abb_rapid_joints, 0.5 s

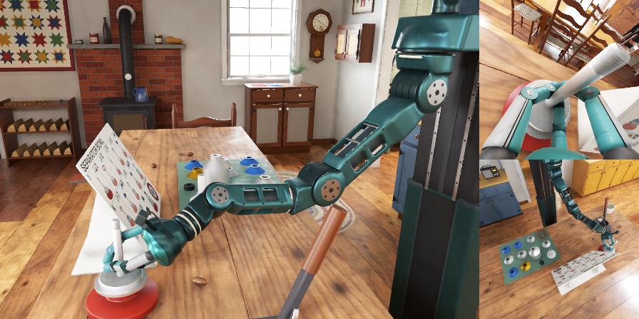R joints 3 46 51 42 -37 62, 834 -42 90, 84 -32 -43, -36 -93 0, 0, tips 0 -7 154, 8 5 153, -6 4 154. Torso joints 716. Base. Camera 892 666 525, -41 -86 -31, -90 43 0
MoveAbsJ [3.3,46.3,51.2,42.2,-36.7,62.0], vmax, fine, tool0;
g_MoveTo 0.0;
Set_thumb [0.0,-7.3,153.8];
Set_index [7.8,4.5,153.1];
Set_middle [-6.4,3.7,154.1];
Set_torso [716.2];
Set_base [0.0,0.0,0.0];

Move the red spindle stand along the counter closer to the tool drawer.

MoveAbsJ [0.2,41.5,60.8,34.9,-38.8,70.8], vmax, fine, tool0;
g_MoveTo 44.5;
Set_thumb [0.0,25.3,130.7];
Set_index [-26.6,-14.7,121.7];
Set_middle [30.8,-17.4,117.9];
Set_base [0.1,0.0,-0.1];
